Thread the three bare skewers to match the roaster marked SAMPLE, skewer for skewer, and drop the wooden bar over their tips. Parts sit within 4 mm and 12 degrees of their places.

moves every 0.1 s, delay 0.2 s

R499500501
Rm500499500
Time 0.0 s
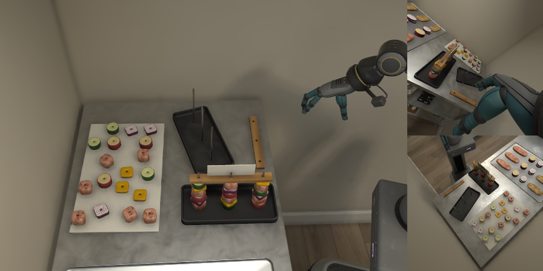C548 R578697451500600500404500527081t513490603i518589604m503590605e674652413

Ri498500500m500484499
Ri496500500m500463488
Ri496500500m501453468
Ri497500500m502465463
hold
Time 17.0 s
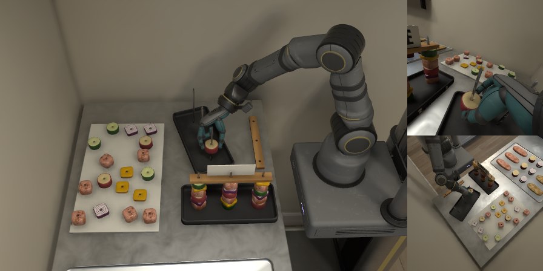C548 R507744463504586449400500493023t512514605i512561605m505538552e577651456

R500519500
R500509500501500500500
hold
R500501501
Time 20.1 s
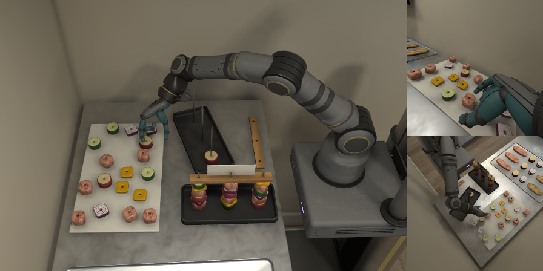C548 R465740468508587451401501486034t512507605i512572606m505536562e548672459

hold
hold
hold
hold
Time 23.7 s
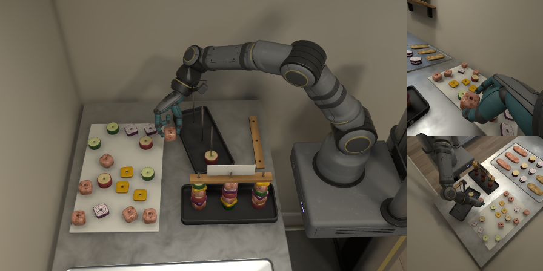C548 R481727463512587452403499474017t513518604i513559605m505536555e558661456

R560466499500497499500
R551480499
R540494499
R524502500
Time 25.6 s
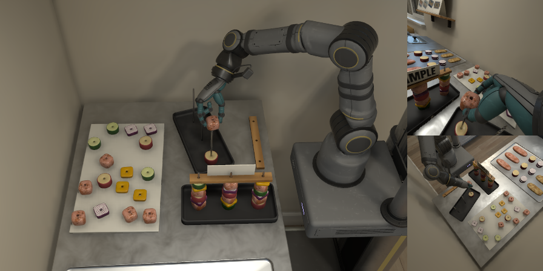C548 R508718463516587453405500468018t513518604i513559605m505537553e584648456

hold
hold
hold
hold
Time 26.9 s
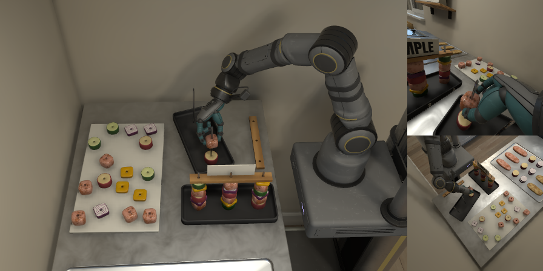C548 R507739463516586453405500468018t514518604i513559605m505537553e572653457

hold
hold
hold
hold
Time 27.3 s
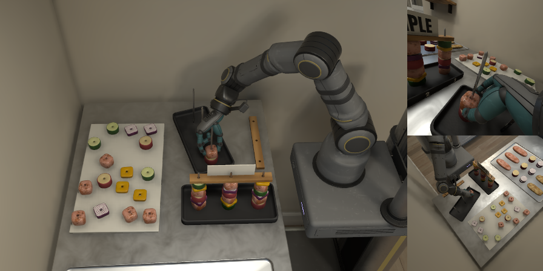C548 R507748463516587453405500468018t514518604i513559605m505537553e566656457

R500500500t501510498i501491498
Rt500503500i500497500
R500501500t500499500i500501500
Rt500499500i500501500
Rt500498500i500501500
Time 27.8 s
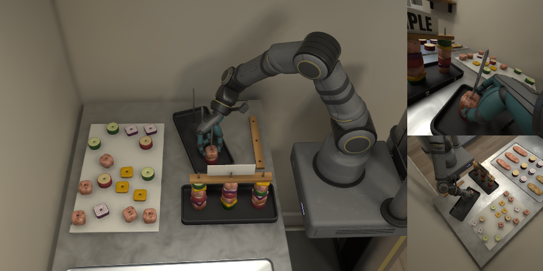C548 R508749463516587453405500468019t514517604i513560605m505537553e566656457

R500497500t500498500i500502500
R500486500t500494500i500506500m500500501
R500472501500501500500i500507500m500499505
R499455502500507500500m500499506
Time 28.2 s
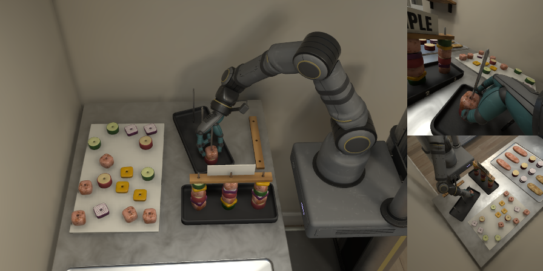C548 R508748463516587453405500468023t513515604i513563605m505537553e565656457

R497444505500514500500t499498500m500499506
R494440509500520500500m500500505
R489443515499524500500
R482453521499525500500
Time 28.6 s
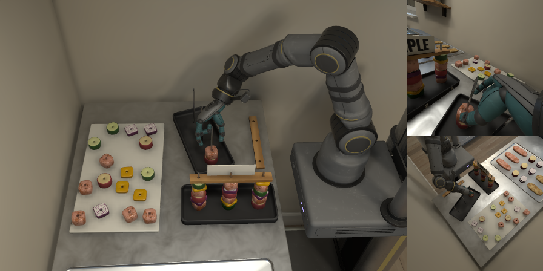C548 R507735464512587452403500476030t513510604i513569605m505536559e574652456

R476463527499526500500
R470477530500526500500
R467488531500526500500
R464498530500527501500
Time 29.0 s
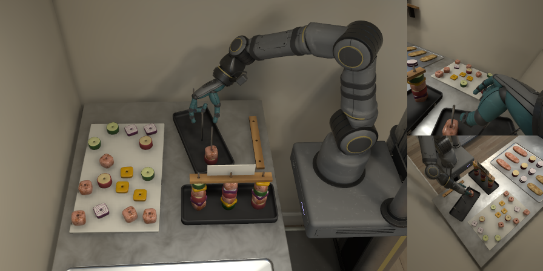C548 R501720470499586450400500503031t513510604i513569605m505536562e586648456

R463504528500527501500
R462508526501527501500
R461511523501526500500
R460513520501526500500
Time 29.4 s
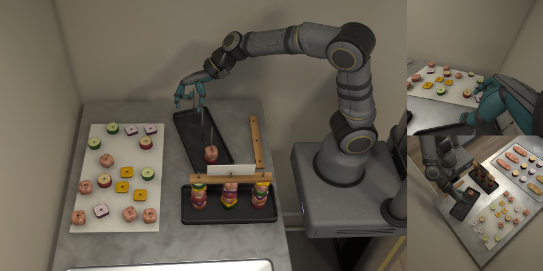C548 R490719480484586452405500532031t513510604i513569605m505536562e583649455

R458515517500526500500
R456516515500527501500
R455517513500527501500
R453521510501527500500e457527476
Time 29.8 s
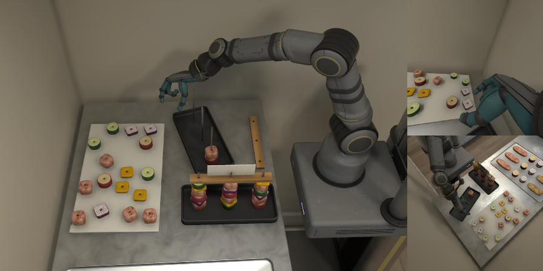C548 R477723486472587458418501557031t513510604i513569605m505536562e574652454

R453525508501527500500e453535470
R454534505501526500500e451544466
R458540502501524501500e453550466
R469543501501519501500
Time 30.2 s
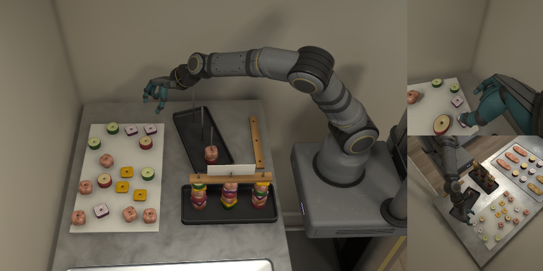C548 R462730490462587468438501578031t513510604i513569605m505536562e561659448

R480541500501512501500
R490529500
R496517500500503500500
hold
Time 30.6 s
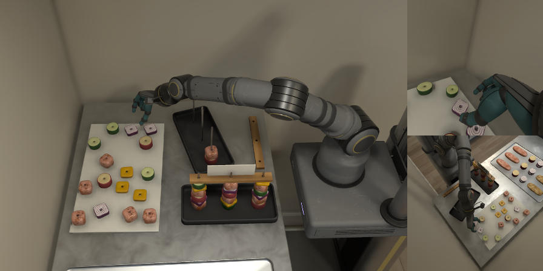C548 R452742491456587477454500589031t513510604i513569605m505536562e548673439

R500502500
hold
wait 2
R494505500
R489511499
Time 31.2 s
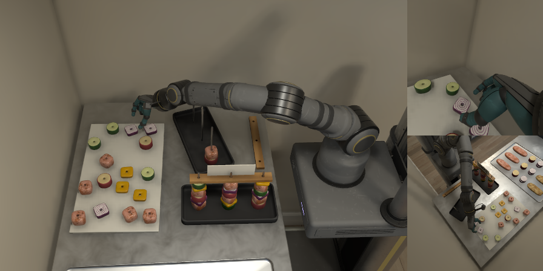C548 R452745491455587477456501590031t513510604i513569605m505536562e547676439

R485519499
R486523499
R490523500
R495520500
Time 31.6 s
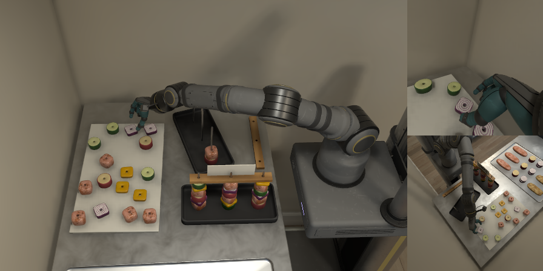C548 R449748491456587477456501590031t513510604i513569605m505536562e544679439

R498513500
hold
hold
hold
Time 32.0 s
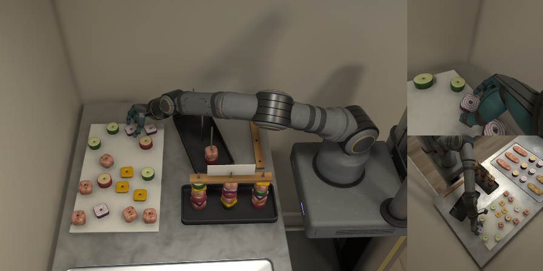C548 R446754490456587477456501590031t513510604i513569605m505536562e542683440

hold
R500501501t500506500i500495500
hold
Ri500495500
Rt500504500i500495500
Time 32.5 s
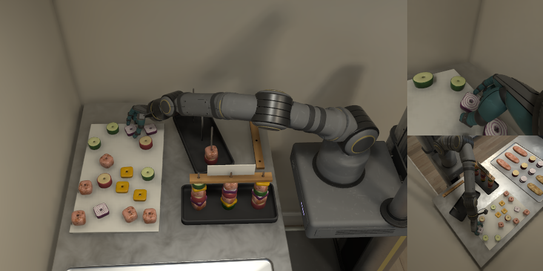C548 R446755490455587477456501590029t513511604i513568605m505536562e542683440

R500500500t500504500i500495500
Ri500495500
Rt500502500i500497500
R500498500t501507499i501492499m500500499
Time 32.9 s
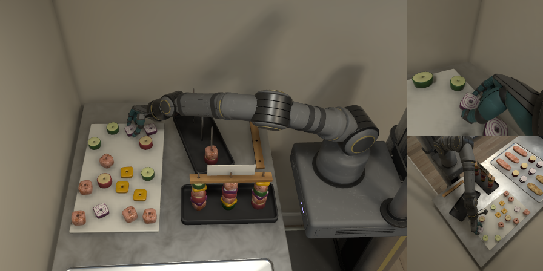C548 R446755490455587477456501590021t513516605i513562606m505536562e542684440

R500487500t501513497i502487497m500500497
R501473500501498500500t501513497
R502456498501492501500t501515497i502485496m500500497
R505446496500485500500m500500497
R510443492500479500500
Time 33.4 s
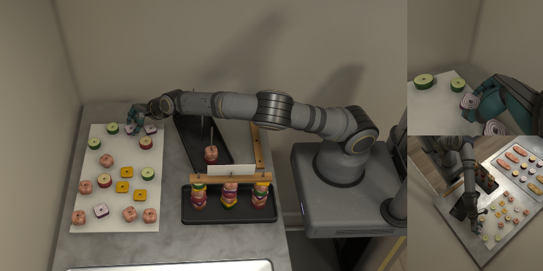C548 R446752490456587477455500590019t513517604i513560605m505536559e542683440

R514445488500475500500i501486497m500500497e528460521
R519452483500474500500
R523459479500473500500
R527467477500474500500m500501498
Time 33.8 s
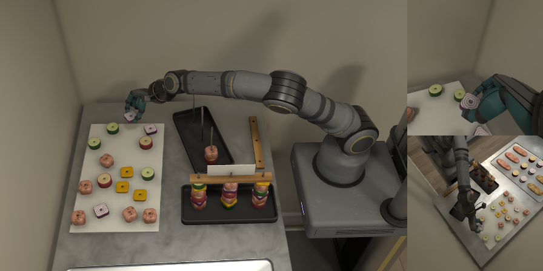C548 R449736488460587470440500580019t513517604i513560605m505536556e549671445

R529473476499473500500
R531478476499473500500
R533482476499473500500
R535485477500473500500
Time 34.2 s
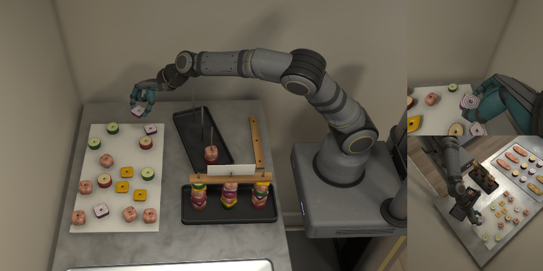C548 R457724481470587461420499560019t513517604i513560605m505537554e559661450

R537487478500474499500
R538488480500474499500
R539489481499474499500
R541489483499473499500
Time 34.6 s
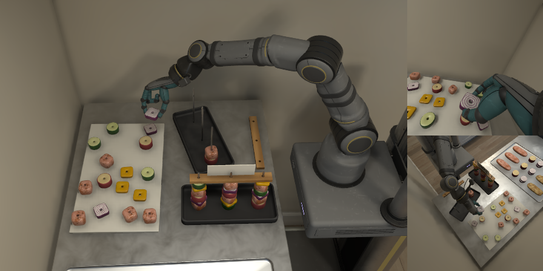C548 R468719473482587454406499534019t513517604i513560605m505537553e567655453

R543489485499473499500
R546490487500473499500
R549491489500474499500
R554494490500474499500
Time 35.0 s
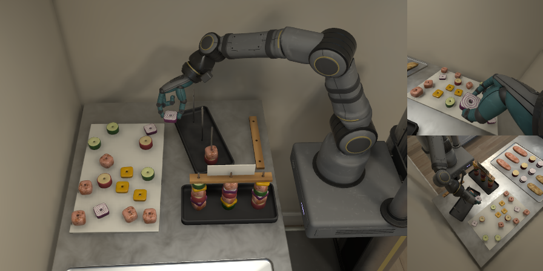C548 R481715467496587451400499507019t513517604i513560605m505537553e574652455

R555498492499476499500
R548506494499481499500
R537513497499487499500
R523513499
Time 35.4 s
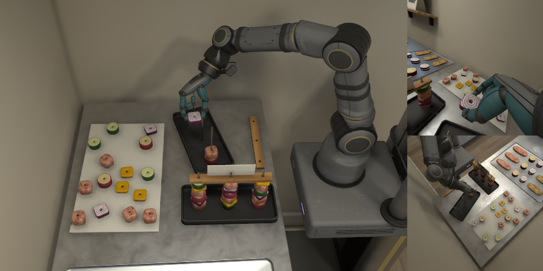C548 R498713464510587452402499479019t513517604i513560605m505537553e582649456

R511509500
R504504500
R501502500500499499500
hold
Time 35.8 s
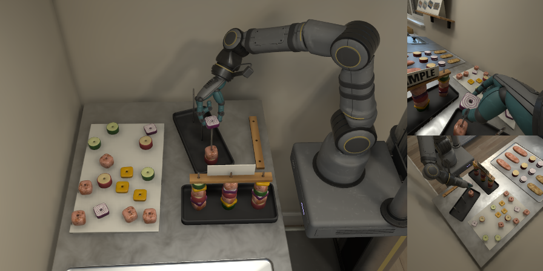C548 R508716463515587453405499468019t513517604i513560605m505537553e585648456

hold
hold
R499501500
R499503500
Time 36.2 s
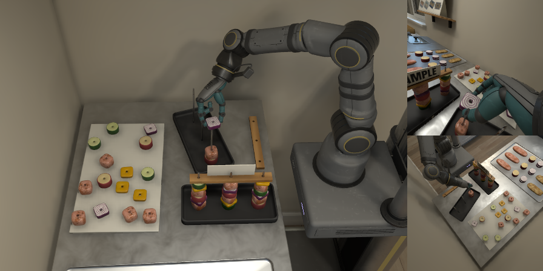C548 R508717463516587453405500467019t513517604i513560605m505537553e585649456

R500504500
R500505500
R500505500
R500505500
R499505500
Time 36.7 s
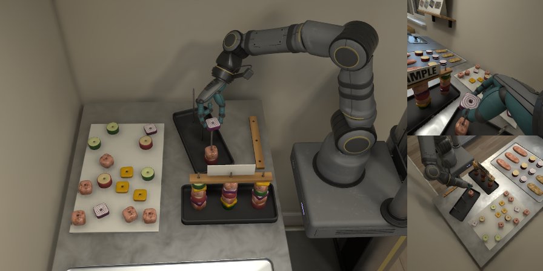C548 R508718463516587453405500468019t513517604i513560605m505537553e584649456

R499505500
R499505500
hold
hold
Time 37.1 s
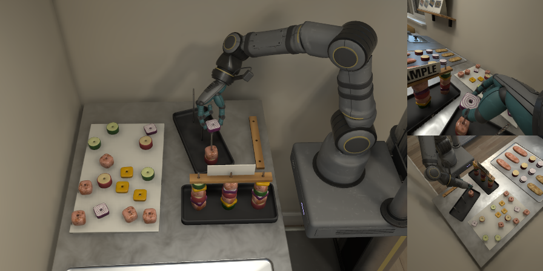C548 R508719463516587453405500467019t513517604i513560605m505537553e584649456

hold
hold
R500508500
R500518501
R500532501
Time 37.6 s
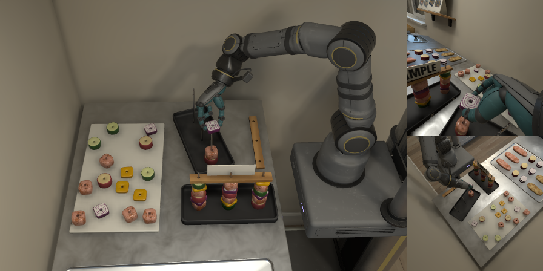C548 R508720463516587453405500468019t513517604i513561605m505537553e583649456

R500541501
R500545500
R500544500e473510501
R500537500e477510500
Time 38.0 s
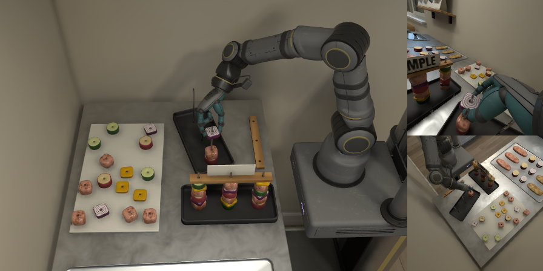C548 R508728463517587453405500467019t513517604i513561606m505537553e579650457

R500528501
R500517501
hold
hold
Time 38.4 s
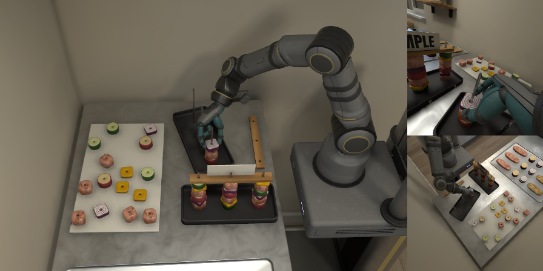C548 R508741463517586453405500467019t513517604i513561606m505537553e571653457

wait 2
R500501500t500510498i501489497m500500499
Rt500503499i500496499m500500499
Rt500499500i500501500m500500501
Rt500499500i500501500m500500501
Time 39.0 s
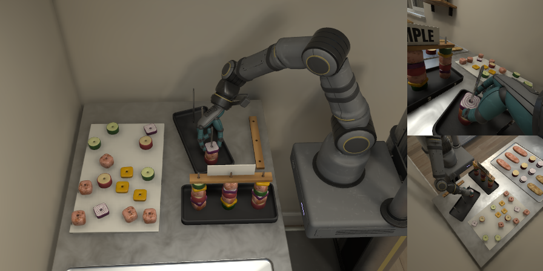C548 R508743463516587453405500467019t513517604i513561606m505537553e570654457

Rt500498500i500502500
R499498500t500498500i500502500
R499487501500501500500t500495500i500506500m500500501
R500473502500503500500t500493500i500507500m500499504
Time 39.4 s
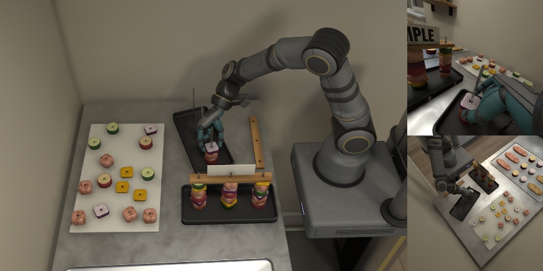C548 R508743463516587453405500468023t513515604i512564605m505537554e570654457

R501456508500508500500m500499506
R500447514500514500500m500499506
R484455519500520500500m500500504
R465471520500523500500m500500503
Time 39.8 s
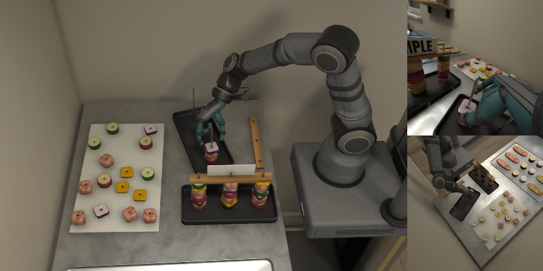C548 R508734464514587452404500472032t513509604i512570605m505536558e575652457

R448487515500525500500
R440496509500526500500
R438499504500526501500
R438501503500526501500
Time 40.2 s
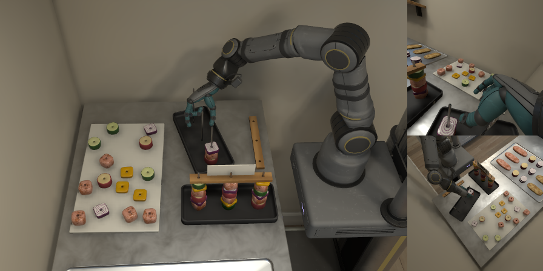C548 R497725470503587450400501496033t513508604i512571605m505536562e580650456

R439502505500527501500
R440502508500527501500
R442502514500527501500
R443503518500527501500
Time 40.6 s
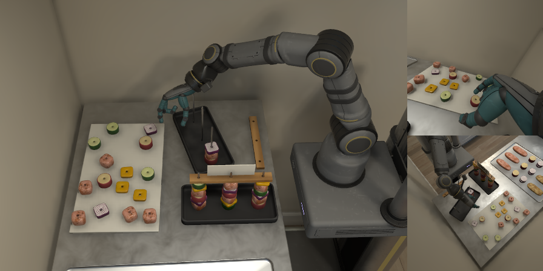C548 R478725471489587451403501524033t513508604i512571605m505536562e572653455

R444504525501527501500e461526487
R444507529501526501500
R445512533501526501500
R446519536501526501500
